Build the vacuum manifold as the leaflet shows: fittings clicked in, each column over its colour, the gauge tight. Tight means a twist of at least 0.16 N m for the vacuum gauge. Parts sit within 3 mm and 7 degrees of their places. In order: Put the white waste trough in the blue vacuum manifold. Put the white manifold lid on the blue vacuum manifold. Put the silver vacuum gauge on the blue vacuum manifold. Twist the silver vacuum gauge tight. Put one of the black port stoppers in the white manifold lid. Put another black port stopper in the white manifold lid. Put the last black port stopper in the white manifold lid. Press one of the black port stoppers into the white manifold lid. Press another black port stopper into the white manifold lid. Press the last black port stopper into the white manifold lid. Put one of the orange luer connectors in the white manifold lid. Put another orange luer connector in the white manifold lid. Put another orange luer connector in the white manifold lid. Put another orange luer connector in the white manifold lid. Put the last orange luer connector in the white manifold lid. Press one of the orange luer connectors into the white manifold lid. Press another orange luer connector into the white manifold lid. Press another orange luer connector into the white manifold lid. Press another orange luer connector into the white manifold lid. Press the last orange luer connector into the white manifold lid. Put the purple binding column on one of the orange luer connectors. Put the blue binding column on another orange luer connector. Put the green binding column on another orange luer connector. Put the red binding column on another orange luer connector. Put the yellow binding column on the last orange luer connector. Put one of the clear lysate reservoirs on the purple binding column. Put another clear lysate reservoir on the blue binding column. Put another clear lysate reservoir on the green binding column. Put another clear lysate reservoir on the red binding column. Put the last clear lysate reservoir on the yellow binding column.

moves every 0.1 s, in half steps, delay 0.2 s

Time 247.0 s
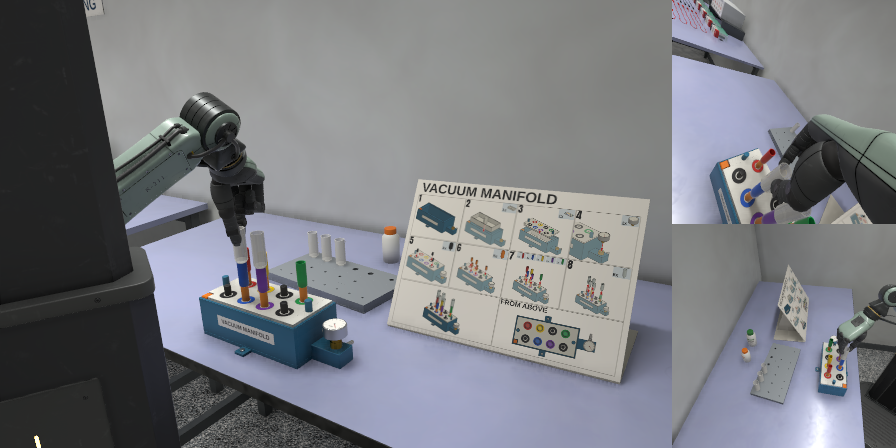C518 R449579499501600507510492599008t520537648i521575650m508554575r487552567e386555418

R500502500t502511497i502489496
Rt501504499i501496499
Rt500499500i500501500
hold
R499500501t500499500
R499498501t500499500i500501500
R500498500t500497500i500503500
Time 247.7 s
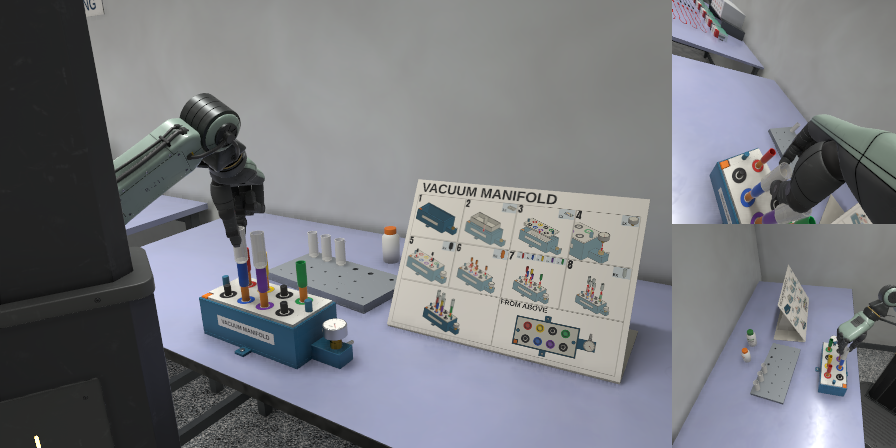C518 R449579500501600507510493599011t520535648i521577650m508554575r487552567e386555418

R501494499t500493500i499508500m500499503r500499504
R500478500m500499507r500499506
R501458501i499504500m500500507r500499506
R504434507m500500507r500499506
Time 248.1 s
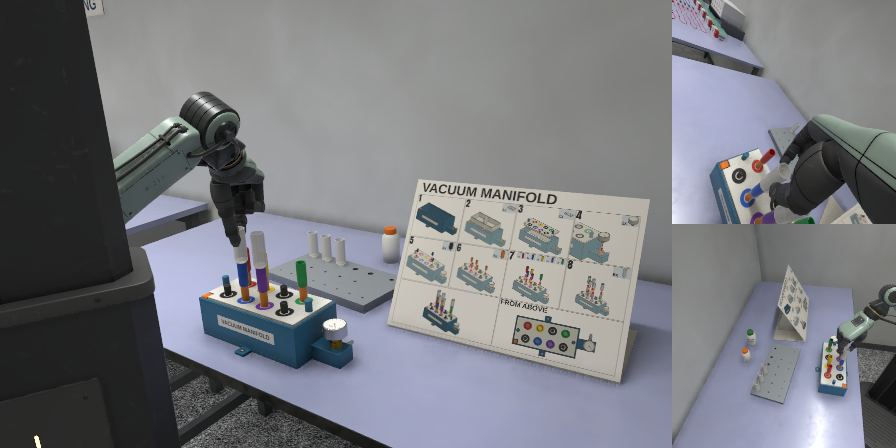C518 R449578499501600507510492599018t519530648i520582650m508553577r487551569e386555418

R512418519m500500507r500499506
R524424545499506501500t500500501m500499505r500498505
R539440570499512501500m500500503r500499503
R549460585500512500500m500500502
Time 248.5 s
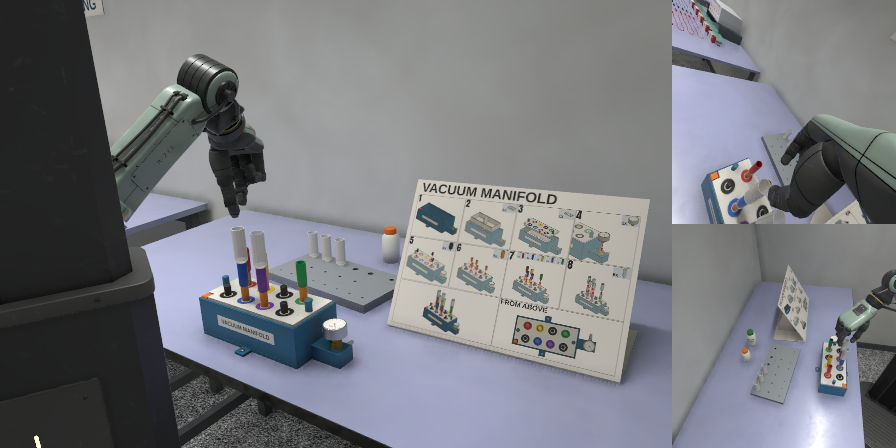C518 R451563503501600508510492599021t519528648i520584650m508552587r487549578e393556423

R552478590500514500500
R552492593500516500500
R552498593501514499500
R552504593501514499500
